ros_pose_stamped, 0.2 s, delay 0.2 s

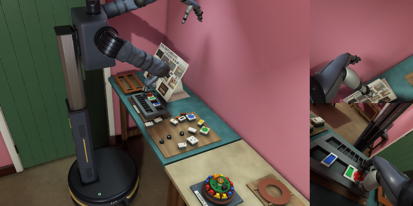R 378 18 863, -1 0 -100, -100 -2 1, 28, tips 15 25 124, 24 68 125, 7 68 124, -10 40 66, -21 39 60. L 604 -66 1372, 0 0 -100, -100 0 0, 96, tips 15 12 123, 21 -106 124, 4 -106 125, -13 -107 122, -28 -104 102. Base. Camera -242 -1384 1853, 35 74 -57, 91 -41 3
right_pose: {position: {x: 0.3778, y: 0.0176, z: 0.8627}, orientation: {x: 0.713, y: -0.701, z: -0.002, w: 0.003}}
right_gripper: {position: 0.0281}
right_thumb: {thumb_x: 0.0151, thumb_y: 0.0247, thumb_z: 0.1243}
right_index: {index_x: 0.0236, index_y: 0.0681, index_z: 0.1252}
right_middle: {middle_x: 0.0066, middle_y: 0.0675, middle_z: 0.1239}
right_ring: {ring_x: -0.0100, ring_y: 0.0401, ring_z: 0.0660}
right_little: {little_x: -0.0215, little_y: 0.0395, little_z: 0.0597}
left_pose: {position: {x: 0.6036, y: -0.0655, z: 1.3724}, orientation: {x: -0.707, y: 0.707, z: 0.000, w: 0.001}}
left_gripper: {position: 0.0960}
left_thumb: {thumb_x: 0.0151, thumb_y: 0.0120, thumb_z: 0.1231}
left_index: {index_x: 0.0211, index_y: -0.1057, index_z: 0.1242}
left_middle: {middle_x: 0.0040, middle_y: -0.1062, middle_z: 0.1253}
left_ring: {ring_x: -0.0125, ring_y: -0.1069, ring_z: 0.1215}
left_little: {little_x: -0.0281, little_y: -0.1044, little_z: 0.1022}
base: {forward: 0.0000, left: 0.0000, turn_left: 0.000}

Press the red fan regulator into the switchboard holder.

right_pose: {position: {x: 0.3793, y: 0.0170, z: 0.8769}, orientation: {x: 0.711, y: -0.703, z: 0.002, w: 0.002}}
right_gripper: {position: 0.0657}
right_thumb: {thumb_x: 0.0150, thumb_y: 0.0086, thumb_z: 0.1242}
right_index: {index_x: 0.0235, index_y: 0.0866, index_z: 0.1252}
right_middle: {middle_x: 0.0054, middle_y: 0.0895, middle_z: 0.1261}
right_little: {little_x: -0.0212, little_y: 0.0395, little_z: 0.0598}
left_pose: {position: {x: 0.6067, y: -0.0643, z: 1.3716}, orientation: {x: -0.707, y: 0.707, z: 0.000, w: 0.000}}
